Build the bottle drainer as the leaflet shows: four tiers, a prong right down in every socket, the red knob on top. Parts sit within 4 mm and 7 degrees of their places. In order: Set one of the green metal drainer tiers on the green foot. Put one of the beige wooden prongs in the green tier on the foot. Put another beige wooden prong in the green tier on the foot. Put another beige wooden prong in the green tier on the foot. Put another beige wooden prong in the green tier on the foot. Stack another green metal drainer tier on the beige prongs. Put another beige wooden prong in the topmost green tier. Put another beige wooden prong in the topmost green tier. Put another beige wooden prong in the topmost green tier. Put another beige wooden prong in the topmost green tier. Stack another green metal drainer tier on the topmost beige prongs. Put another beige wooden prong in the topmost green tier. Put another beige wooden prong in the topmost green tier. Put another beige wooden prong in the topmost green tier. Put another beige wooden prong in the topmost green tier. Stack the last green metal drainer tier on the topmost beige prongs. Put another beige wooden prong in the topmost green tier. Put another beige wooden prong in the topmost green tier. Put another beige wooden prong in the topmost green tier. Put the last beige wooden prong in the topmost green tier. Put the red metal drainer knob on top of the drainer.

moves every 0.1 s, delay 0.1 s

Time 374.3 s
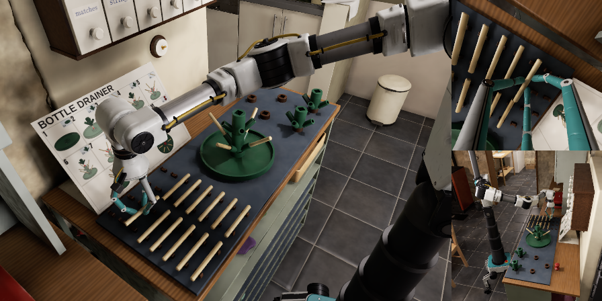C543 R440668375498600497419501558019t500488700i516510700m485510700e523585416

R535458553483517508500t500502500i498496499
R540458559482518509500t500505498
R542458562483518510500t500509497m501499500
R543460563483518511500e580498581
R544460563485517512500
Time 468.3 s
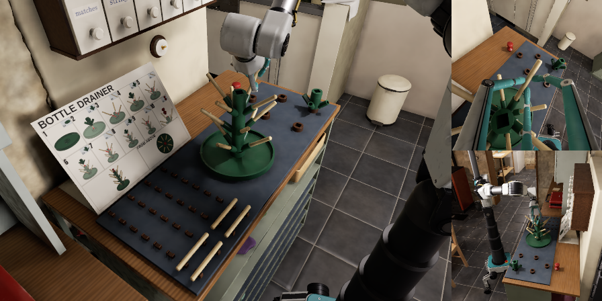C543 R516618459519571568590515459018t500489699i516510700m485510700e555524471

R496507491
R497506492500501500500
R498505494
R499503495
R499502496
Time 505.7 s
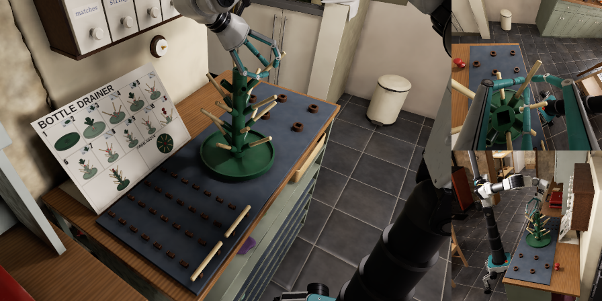C543 R524601445562570534535514407019t500489699i515509698m484509699e551515464

R495504497
R497503497
R498501498
hold
hold
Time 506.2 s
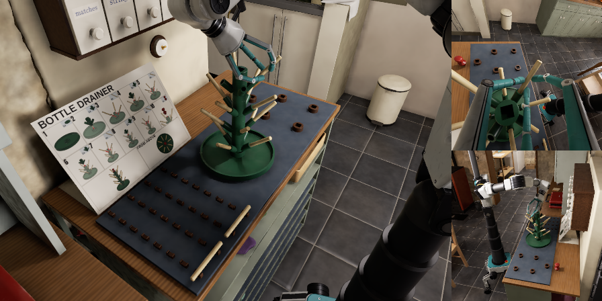C543 R521604444562570534535514407019t500489699i516509698m485509699e549517463

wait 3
Rt500501500i500500501m500500501
R501498498t500501500i499500500m499500500
R501492496t500499500i501500500m499500500
R500485491499499501500t500499499i502500499m498500499
R496482478498496504500t500498500i503501500m498501500e501487494
R492486463496493508500t500497500i503501500m497502500e496486489
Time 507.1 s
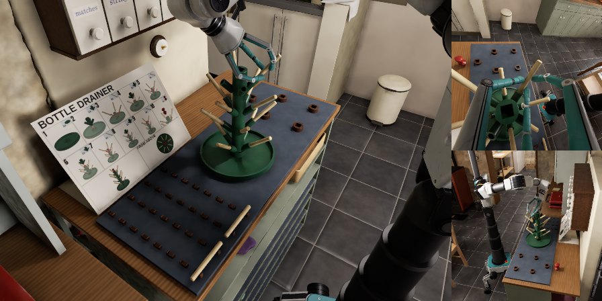C543 R521602444562571534535514407021t500487699i517510699m484510699e549516463

R486497446495490511500t500489500i507504500m493504500e489488483
R482509434493488513500t500490500i505503500m495502500e482495480
R478522427491487514500t500493500m498501500e476503477
R477531425490487513500i499499501e473510475
R477537426490487512500e470516473
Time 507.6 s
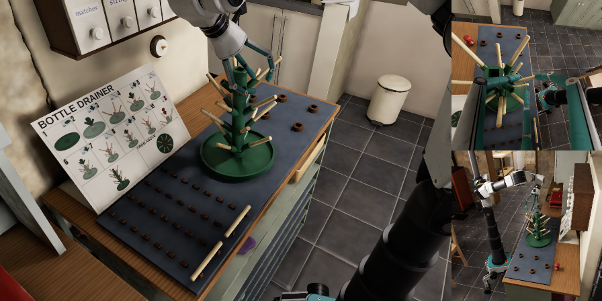C543 R514603423546581536545513412039t500476699i523514699m478513699e544512455

R478542427490488511500e469520471
R478545429490489511500e469524470
R479548430490489510500e470528469
R479550432490489510500e472532470
R479552433489489509500e473534467
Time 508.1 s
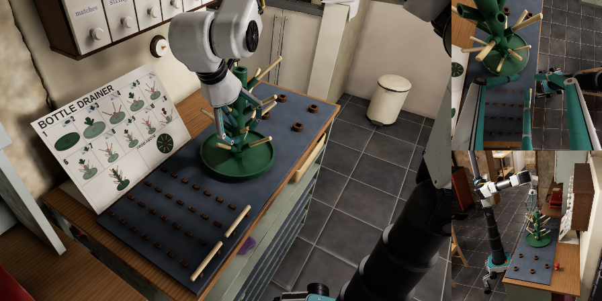C543 R503621393528591531558509419038t500475699i522512700m478513699e530519442

R479552434489489509500
R478553435488488509500
R478552435487487509500
R479552436486486509500e485542474
R480551439486486508500e488541475
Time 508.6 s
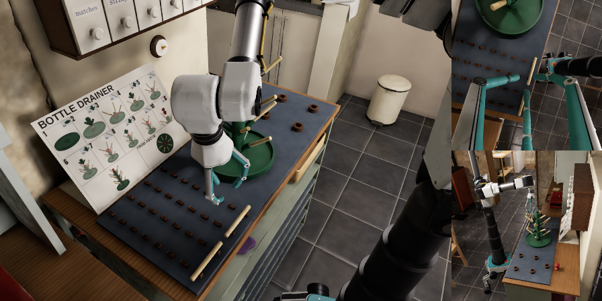C543 R494643365513597519570505429038t500475699i522512700m478513699e520534427

R481549445486486508500e491539479
R485544457488488507500
R489537470490491505500
R494527483494494503500
R497519491496497502500
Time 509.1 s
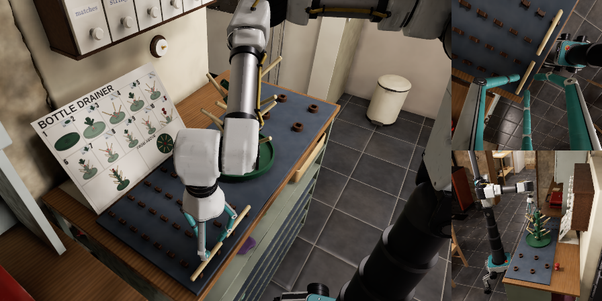C543 R486663343502600503582500442038t500475699i522512700m478513699e516550417

R499510496
hold
hold
hold
hold
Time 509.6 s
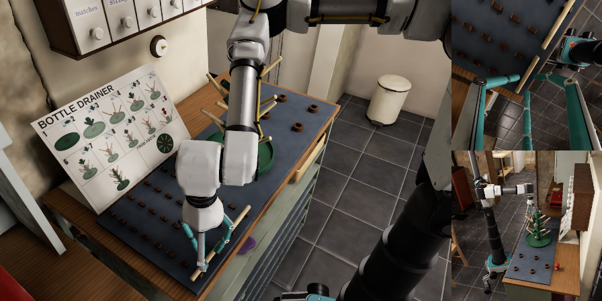C543 R485668341500600500583500445038t500475699i522512700m478513699e516554417

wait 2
R502505501
R503512502501499500500
R503519503
R502521501
R501517500
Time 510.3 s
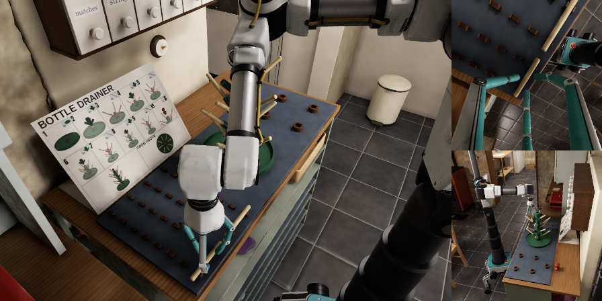C543 R485672342500600500584500445038t500475699i522512700m478513699e516556417

R501511499
R501505499
hold
hold
hold
Rt500506501i493496500m507496501
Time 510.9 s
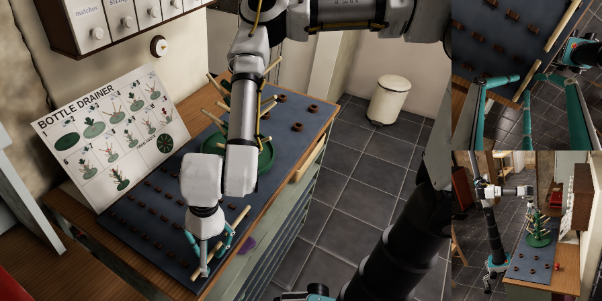C543 R485676342500600500584500445038t500475699i522512700m478513699e516559416

hold
Rt500506501m505497500
Rt500508500
Rt500508499i499499500
Ri498499500
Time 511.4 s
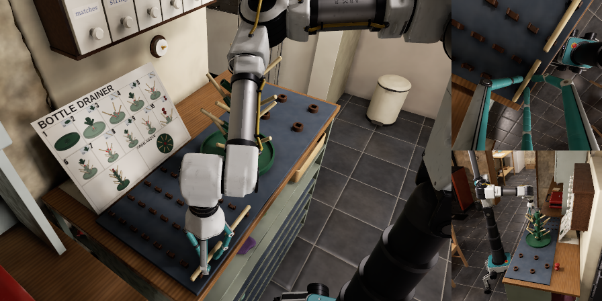C543 R485676342500600500584500445021t500485700i516509700m484509700e516559416

Rt500504499
Rt500506499i498498499m501498500
Rt500507498
Rt500508497i499496498m501496499
Rt500508497i500495498m502495499
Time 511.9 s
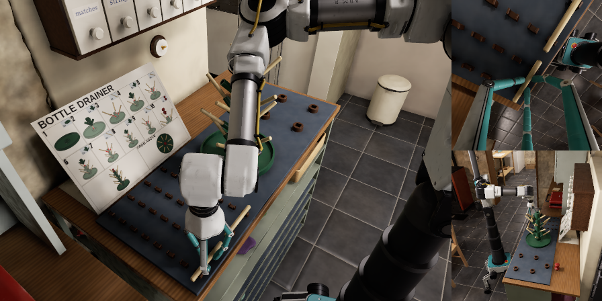C543 R485676342500600500584500445019t500489700i515510700m484510700e516559416

Ri501494498m502494498
hold
hold
R501492500500501500500
R501483501501503500500e500487503
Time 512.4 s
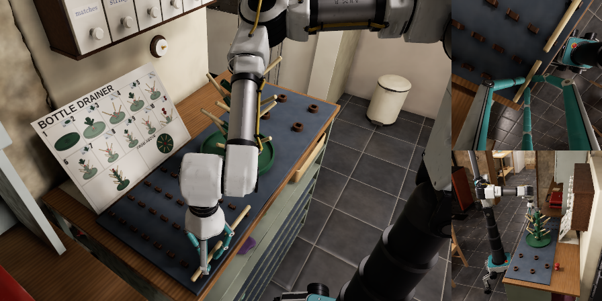C543 R485676342500600500584500445018t500489699i516509698m485510699e516559416

R500474506502510500500e500481506
R500469511504518499500e500478506
R498467518506528498500e501477508
R498466523507535496500
R496465528507540495500
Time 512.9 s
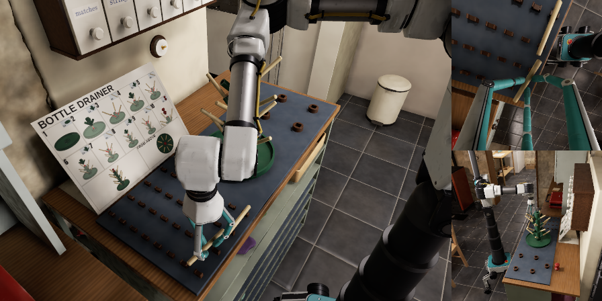C543 R485665347502600504570502428018t500489699i516509698m485510699e516552419

R496466531507543493500
R496467533507544493500
R496468535506544492500e506483517
R496468536505544491500e507483519
R496468538504544490500e509484522
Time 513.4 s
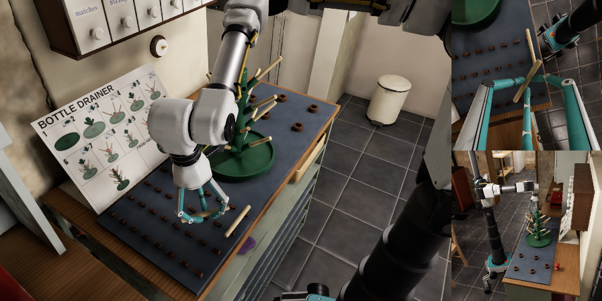C543 R484652361515599508516506401018t500489699i516509698m485510699e518545425

R495467539503544490500e512487527
R495466541501544490500e514488531
R496465543500543490500e518489536
R496465545499543490500e521489538
R497464546498543490500e525488540
